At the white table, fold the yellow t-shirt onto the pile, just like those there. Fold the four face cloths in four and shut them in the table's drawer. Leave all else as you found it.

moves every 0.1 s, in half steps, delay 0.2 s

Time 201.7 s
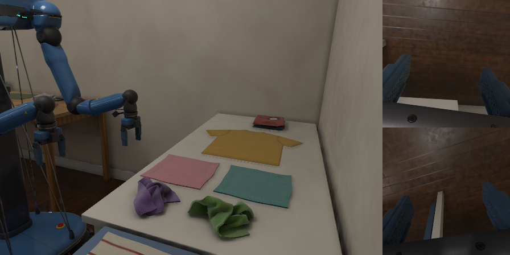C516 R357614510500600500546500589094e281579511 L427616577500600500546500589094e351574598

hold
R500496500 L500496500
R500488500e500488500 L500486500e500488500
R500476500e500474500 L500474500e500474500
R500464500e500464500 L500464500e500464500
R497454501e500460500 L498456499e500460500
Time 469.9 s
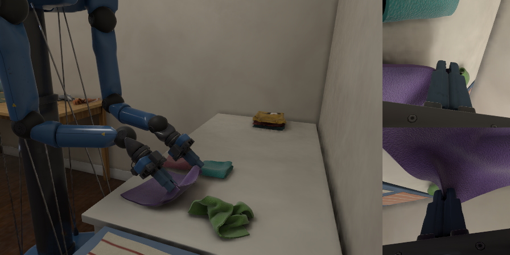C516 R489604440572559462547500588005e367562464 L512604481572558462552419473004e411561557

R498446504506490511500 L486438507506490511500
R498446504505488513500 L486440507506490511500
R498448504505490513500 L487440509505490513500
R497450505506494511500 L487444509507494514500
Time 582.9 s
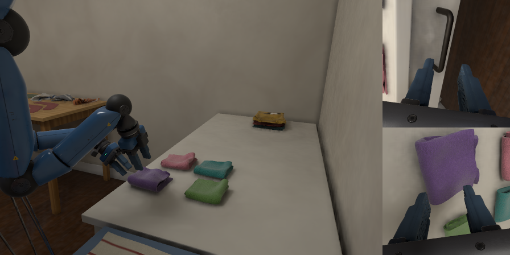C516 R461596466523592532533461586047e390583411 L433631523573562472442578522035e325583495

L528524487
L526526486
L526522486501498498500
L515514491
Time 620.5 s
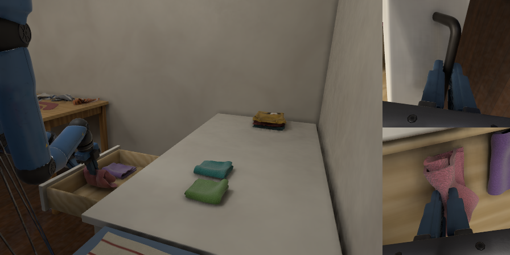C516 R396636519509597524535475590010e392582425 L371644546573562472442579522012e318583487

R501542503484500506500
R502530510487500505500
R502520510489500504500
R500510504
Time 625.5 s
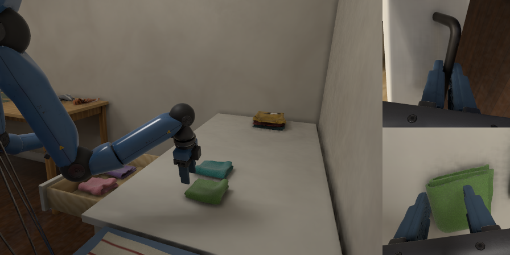C516 R505604455509597523535475590047e428575421 L371644546573562472442579522012e318583487

hold
R497498501500500500500
hold
hold
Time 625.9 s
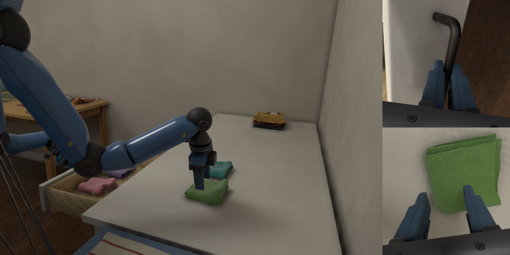C516 R512605451509597522535476591047e433573421 L371644546573562472442579522012e318583487

R500530504496502500500
R499558506490502502500
R497554505
R498534504
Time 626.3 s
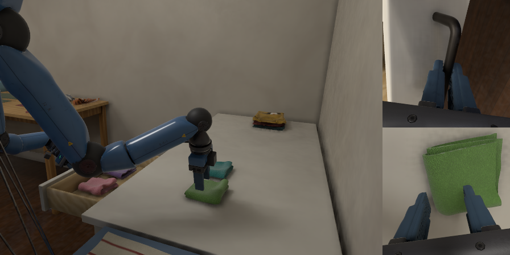C516 R512610451508598520536478591047e432573422 L371644546573562472442579522012e318583487

R497524501
R499522502500500500491
R500512504503500499500
R501502507505500498483
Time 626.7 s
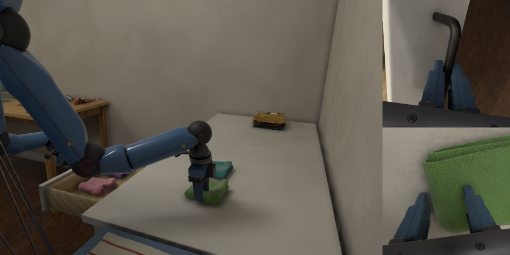C516 R512618452507598518536480591047e431574422 L371644546573562472442579522012e318583487

R503500508508500497500
R503500508509500495490
R500500509511500496490
R500500509513500495490
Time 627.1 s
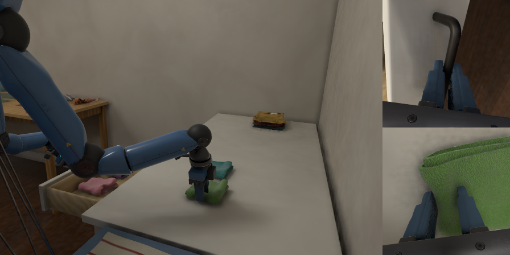C516 R513618453509597523535475590028e430574421 L371644546573562472442579522012e318583487

R500500509514500493492
R502500510516500494490
R501500507511500496492
R500500504505500498493
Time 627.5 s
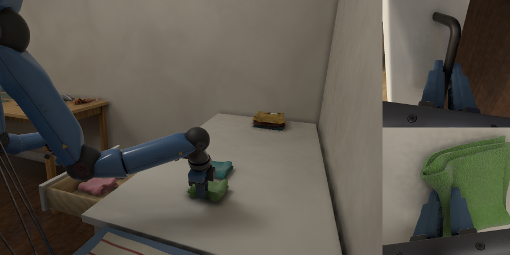C516 R513618455513594533534465587014e428576419 L371644546573562472442579522012e318583487

R499500502503500499493
R499500502500500500494
R499500502
hold
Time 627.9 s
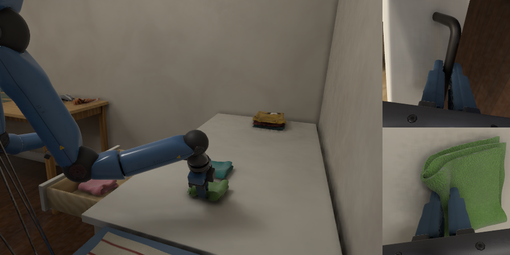C516 R513618455515592536533461586012e427576419 L371644546573562472442579522012e318583487

hold
hold
R501476507
R503450512501500498500
R504440515502500496500
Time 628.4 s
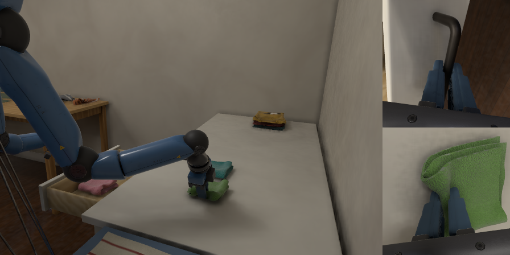C516 R514616456514592536534461586013e428576419 L371644546573562472442579522012e318583487

R503438517502500496500
R496428522503502493500
R487420527503504488500
R481416527504506486500
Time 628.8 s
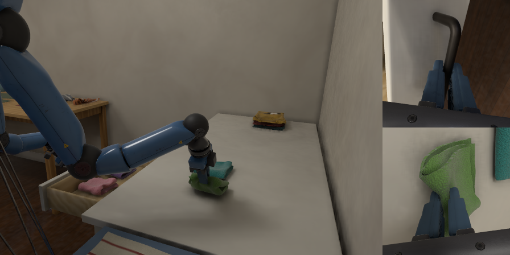C516 R514602460518591537533458585012e430575421 L371644546573562472442579522012e318583487

R479420530503506488500
R467450547
R455482565
R449496573501498503500
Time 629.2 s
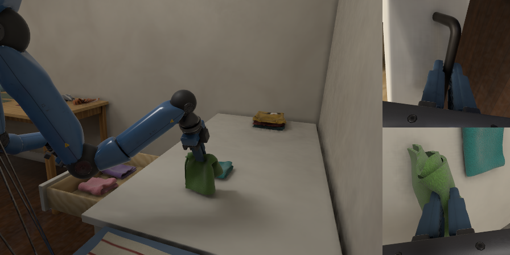C516 R509587468527588538532454583012e428575424 L371644546573562472442579522012e318583487

R447498572500498504500
R446498570500498504500
R448498571
R448496571501498503500
